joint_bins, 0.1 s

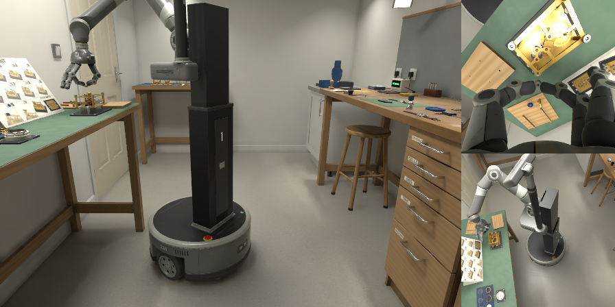R joints 3 38 51 110 -53 56 -29, 468 316 1013, 1 4 -100, 15 99 4, 7, tips 0 -17 158, 30 101 173, 0 14 160, -30 100 173. Torso joints 843. Base. Camera -1026 1202 1130, 53 -79 -30, -83 -56 0

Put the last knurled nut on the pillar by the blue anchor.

125 129 126 128 126 128 130 0 128 128 128 128 128 128 128 128 128 128 128 128 128 128 128 128
